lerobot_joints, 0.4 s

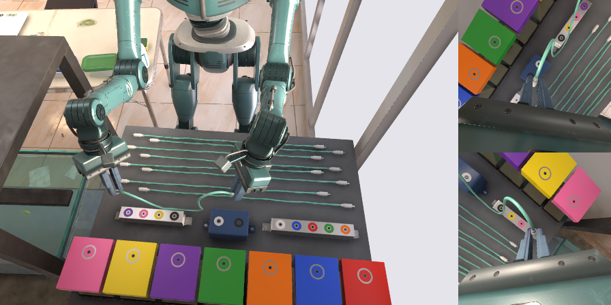R joints 47 -4 0 75 2 -100 -49, 634 -177 190, 38 10 -92, 75 -62 24, 10. L joints 53 -3 -6 67 17 -103 -56, 630 123 199, 25 -27 -93, -92 -38 -13, 10. Torso joints 436. Base. Camera 945 133 881, -53 -4 -85, -7 100 -1
{"right_j1.pos": 47.5, "right_j2.pos": -4.1, "right_j3.pos": -0.2, "right_j4.pos": 75.1, "right_j5.pos": 2.3, "right_j6.pos": -99.9, "right_j7.pos": -48.9, "right_grip.pos": 9, "left_j1.pos": 53.2, "left_j2.pos": -2.7, "left_j3.pos": -5.6, "left_j4.pos": 66.6, "left_j5.pos": 17.3, "left_j6.pos": -102.5, "left_j7.pos": -56.5, "left_grip.pos": 9, "t1.pos": 435.5, "forward.pos": 0.0, "left.pos": 0.0, "turn_left.pos": 0.0}

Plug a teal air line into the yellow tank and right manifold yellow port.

{"right_j1.pos": 49.1, "right_j2.pos": -8.5, "right_j3.pos": 6.5, "right_j4.pos": 72.8, "right_j5.pos": 3.8, "right_j6.pos": -88.5, "right_j7.pos": -42.1, "right_grip.pos": 0, "left_j1.pos": 49.9, "left_j2.pos": -11.7, "left_j3.pos": -2.9, "left_j4.pos": 66.5, "left_j5.pos": 19.0, "left_j6.pos": -89.6, "left_j7.pos": -48.6, "left_grip.pos": 0, "t1.pos": 436.5, "forward.pos": 0.0, "left.pos": 0.0, "turn_left.pos": 0.0}
